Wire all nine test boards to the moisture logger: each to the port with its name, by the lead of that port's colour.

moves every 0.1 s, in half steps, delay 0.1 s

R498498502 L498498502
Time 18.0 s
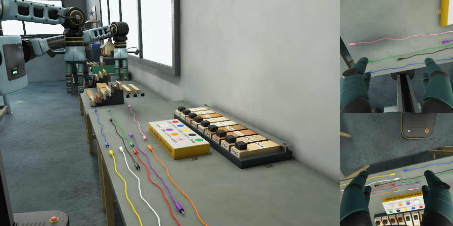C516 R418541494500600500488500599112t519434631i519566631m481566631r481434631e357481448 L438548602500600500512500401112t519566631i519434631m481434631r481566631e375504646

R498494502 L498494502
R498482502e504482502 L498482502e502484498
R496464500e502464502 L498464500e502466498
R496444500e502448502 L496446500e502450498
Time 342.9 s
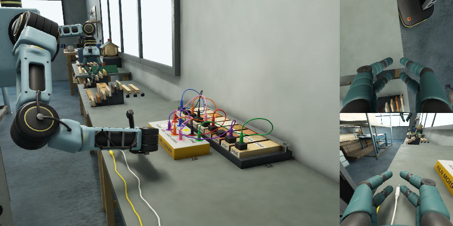C516 R452588494450525583586500551014t519485631i519515631m481515632r481485631e417550411 L395547631501600491402500482013t519515631i519485631m481485631r481515631e320498616

hold
hold
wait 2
R500504500
R500512500
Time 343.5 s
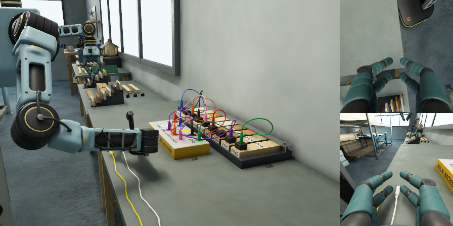C516 R452589494450526583586500551014t519485631i519515631m481515632r481485631e417550411 L395547631501600491402500482013t519515631i519485631m481485631r481515631e320498616

R500522500500502500500
R498530498
R498534498
R498532498
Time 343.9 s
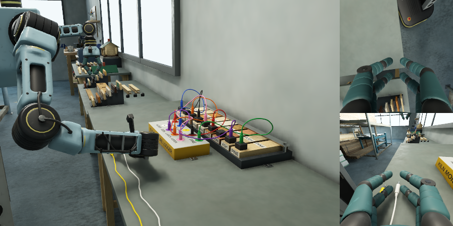C516 R452592494451525583586500551014t519485631i519515631m481515632r481485631e417551412 L395547631501600491402500482013t519515631i519485631m481485631r481515631e320498616

R498526498
R500518498
R500510500
R500506500500502500500
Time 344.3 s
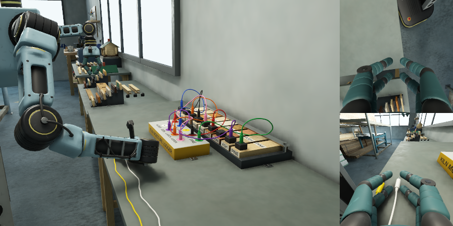C516 R452597494451525583586500551014t519485631i519515631m481515632r481485631e417553414 L395547631501600491402500482013t519515631i519485631m481485631r481515631e320498616

hold
hold
Rm500492499r500509499
Rm500482493r500519494
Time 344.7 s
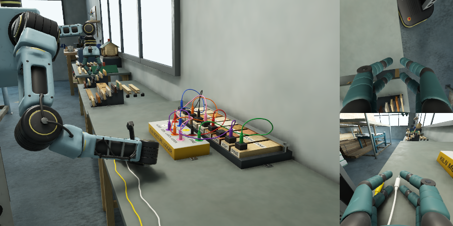C516 R452597494452525584587500550014t519485631i519515631m481515631r481485631e417553414 L394547631501600491402500482013t519515631i519485631m481485631r481515631e320498616

Rr500517494
Rm499489495r499509496
Rm498490496r499508496
Rm497490496r499508496
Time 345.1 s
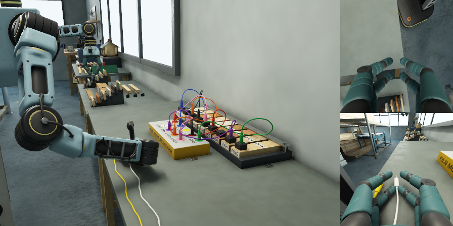C516 R452598495452525584587500550014t519485631i519515631m481510630r481492630e417553414 L394547631501600491402500482013t519515631i519485631m481485631r481515631e320498616

Rm497491496r499508497
hold
hold
R498494498
R498482498
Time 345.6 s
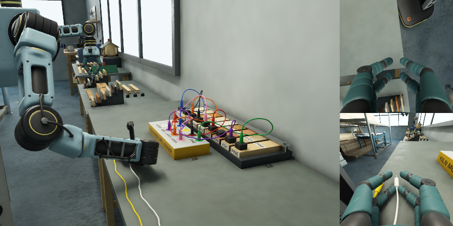C516 R452598495452525584587500550014t519485631i519515631m481510631r481492630e417553414 L394547631501600491402500482013t519515631i519485631m481485631r481515631e320498616

R498462498498500498500
R498440498496500498500
R498414502485498491500
R499390508471496483500
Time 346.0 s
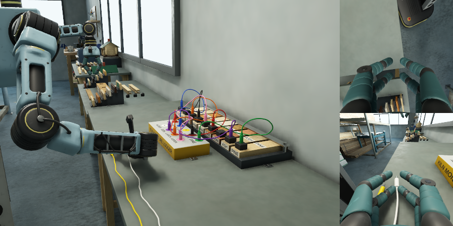C516 R452591494452528583587500550014t519485631i519515631m481510630r481492630e416551412 L395547631501600491402500482013t519515631i519485631m481485631r481515631e320498616

R502374518458494474500
R506370527451492469500
R512374539447492467500
R520386548447492465500
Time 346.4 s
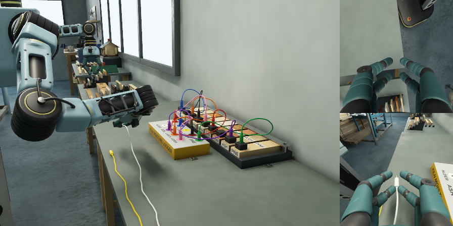C516 R453570497456555571585500553014t519485631i519515631m481510630r481492630e423541403 L394547631501600491402500482013t519515631i519485631m481485631r481515631e320498616

R527408555451494467500e649424540
R533426555455496470500e634454573
R543444560455496470500e618492614
R551458573453496465500e606516655
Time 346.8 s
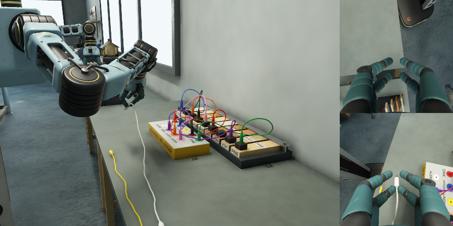C516 R458556507466581549583501556014t519485631i519515631m481510630r481492630e447529408 L395547631501600491402500482013t519515631i519485631m481485631r481515631e320498616

R560472586449494463500e597510682
R563484596450492459500e587478685
R565496601448492459500e574444676
R567508601448492457500e557418666
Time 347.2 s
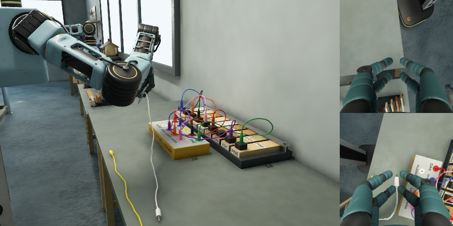C516 R468552520483596521580502559014t519485631i519515631m481510630r481492630e464530436 L395547631501600491402500482013t519515631i519485631m481485631r481515631e320498616

R571524599450492457500e535410662
R573542599450492455500e511410664
R566564585456494460500e488436648
R549584559465494465500e475474616
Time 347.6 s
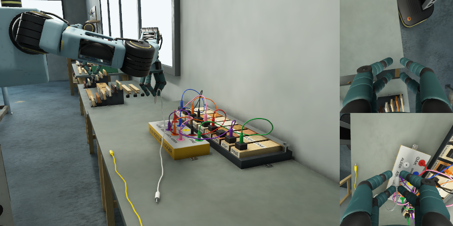C516 R481558537506599489578502563014t519485631i519515631m481510630r481492630e472516464 L394547631501600491402500482013t519515631i519485631m481485631r481515631e320498616

R527592531478496476500
R511586511
R502568502
R498550498
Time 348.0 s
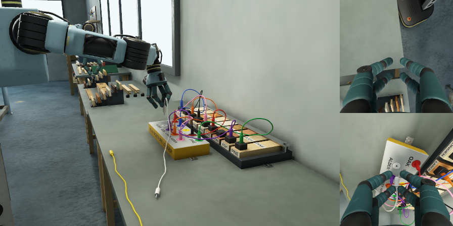C516 R487572543519595475577501563014t519485631i519515631m481510630r481492630e468514480 L394547631501600491402500482013t519515631i519485631m481485631r481515631e320498616

R496532498502498500500
R498518498
R498508498
hold
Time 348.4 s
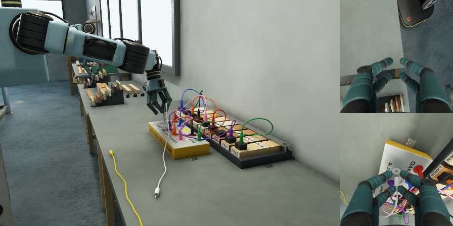C516 R486577543520595476577500564014t519485631i519515631m481510630r481492630e467517480 L394547631501600491402500482013t519515631i519485631m481485631r481515631e320498616

R498502498
hold
hold
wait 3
R501498494
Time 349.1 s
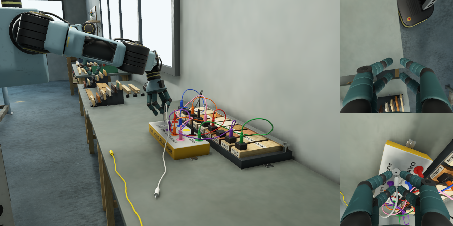C516 R486578543520595476577500564014t519485631i519515631m481510630r481492630e467517480 L394547631501600491402500482013t519515631i519485631m481485631r481515631e320498616

hold
hold
hold
hold
R498508496
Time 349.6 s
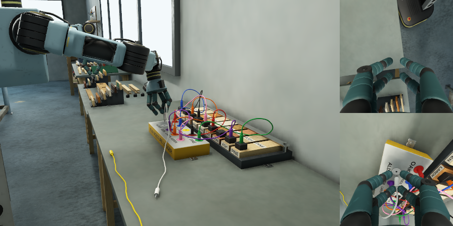C516 R486578543520595476577500564014t519485631i519515631m481510630r481492630e467517480 L394547631501600491402500482013t519515631i519485631m481485631r481515631e320498616

R499516494
R501518492
R501514494
R500510496
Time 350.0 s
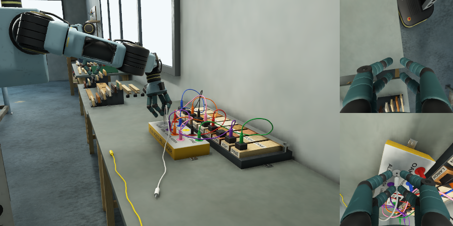C516 R487580542520595476577500564014t519485631i519515631m481510630r481492630e467518480 L394547631501600491402500482013t519515631i519485631m481485631r481515631e320498616

R498508498
R498508498
R498508498
hold
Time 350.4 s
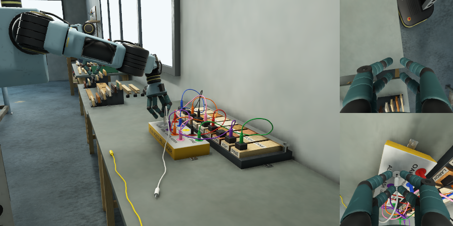C516 R486581542520595476577500564014t519485631i519515631m481510630r481492630e466519480 L394547631502600491402500482013t519515631i519485631m481485631r481515631e320498616

R500506496500500500500
hold
hold
R500498496
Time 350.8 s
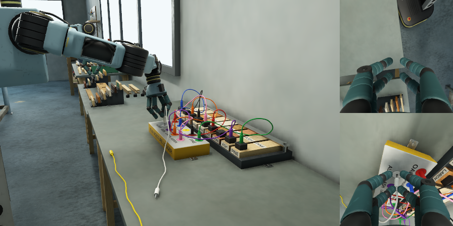C516 R486582542520595475577500564014t519485631i519515631m481510630r481492630e466519480 L394547631501600491402500482013t519515631i519485631m481485631r481515631e320498616

R500492496
hold
R500496498
R498500498
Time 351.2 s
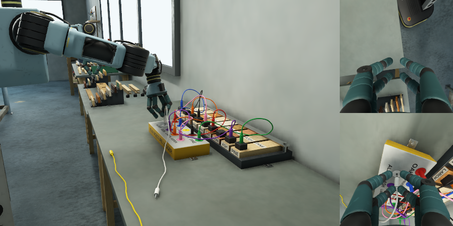C516 R487581542520595476577500564014t519485631i519515631m481510630r481491630e466519480 L395547631501600491402500482013t519515631i519485631m481485631r481515631e320498616

R498504498
R498508498
R500508498
hold
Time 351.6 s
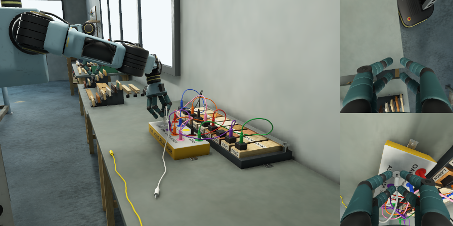C516 R486582542520595476577500564014t519485631i519515631m481510630r481492630e466519480 L394547631502600491402500482013t519515631i519485631m481485631r481515631e320498616

hold
R500506496
hold
hold
R500498496
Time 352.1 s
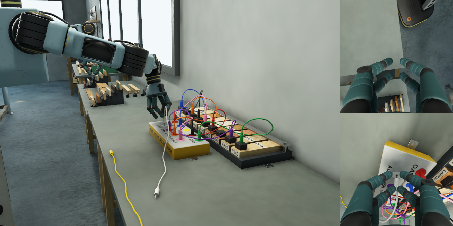C516 R486582543520595476577500564014t519485631i519515631m481509630r481492630e466519480 L394547631501600491402500482013t519515631i519485631m481485631r481515631e320498616

R500492496
R500492498
R498496500
R496502500
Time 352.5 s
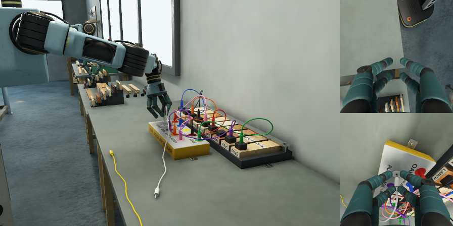C516 R487581543520595476577500564014t519485631i519515631m481510630r481491630e466519480 L395547631501600491402500482013t519515631i519485631m481485631r481515631e320498616

R496506498
R498508498
R498508498
hold
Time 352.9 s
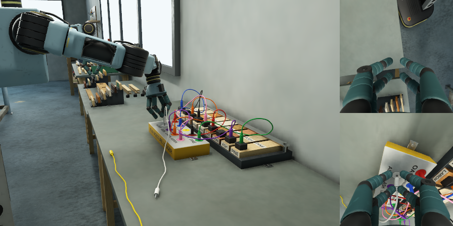C516 R486582543520595476577500564014t519485631i519515631m481510630r481491630e466519480 L394547631501600491402500482013t519515631i519485631m481485631r481515631e320498616

hold
hold
R500494496
R500488496
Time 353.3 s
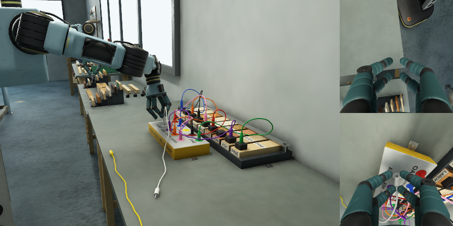C516 R486582543520595476577500564014t519485631i519515631m481510630r481491630e466520481 L394547631501600491402500482013t519515631i519485631m481485631r481515631e320498616

R503490494
R503496492
R501504492
R501508494
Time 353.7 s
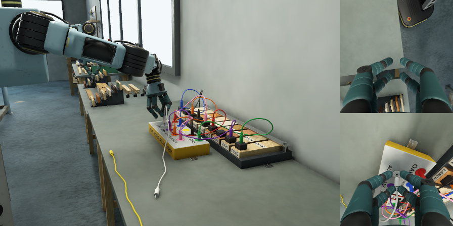C516 R486581542520595476577500564014t519485631i519515631m481510630r481491630e466519480 L394547631501600491402500482013t519515631i519485631m481485631r481515631e320498616

R500510496
R500510498
hold
hold
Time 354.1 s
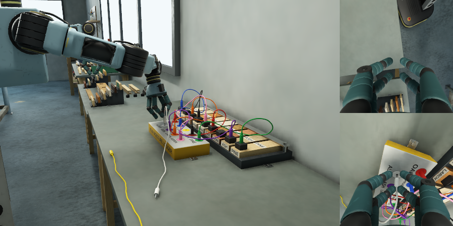C516 R486582542520595476577500564014t519485631i519515631m481509630r481492630e466519480 L394547631502600491402500482013t519515631i519485631m481485631r481515631e320498616

R500510496
hold
hold
R500500496
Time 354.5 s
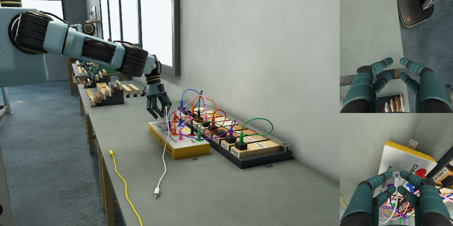C516 R486582542521595475577500564014t519485631i519515631m481509630r481492630e466520480 L394547631502600491402500482013t519515631i519485631m481485631r481515631e320498616

R500494496
hold
R498498496
R496502496
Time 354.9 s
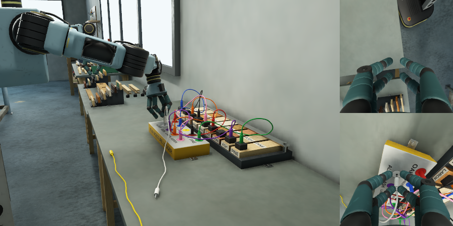C516 R487581542520595476577500564014t519485631i519515631m481510630r481491630e466519480 L395547631501600491402500482013t519515631i519485631m481485631r481515631e320498616

R496506496
R498508498
R500510498
hold
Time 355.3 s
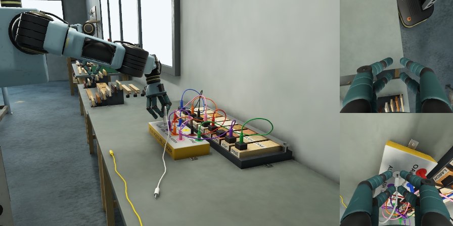C516 R486582542520595476577500564014t519485631i519515631m481509630r481491630e466520480 L394547631502600491402500482013t519515631i519485631m481485631r481515631e320498616

hold
R500502496
R500496496
R498496498e502492502
R496496500
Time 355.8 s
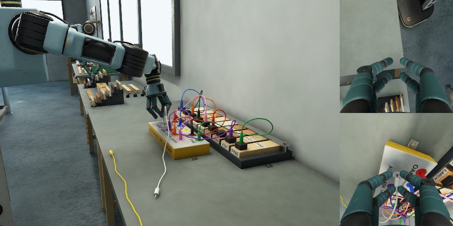C516 R486582542520595475577500564014t519485631i519515631m481509630r481491630e466520480 L394547631501600491402500482013t519515631i519485631m481485631r481515631e320498616

R496498500
hold
R498502498
R500506498
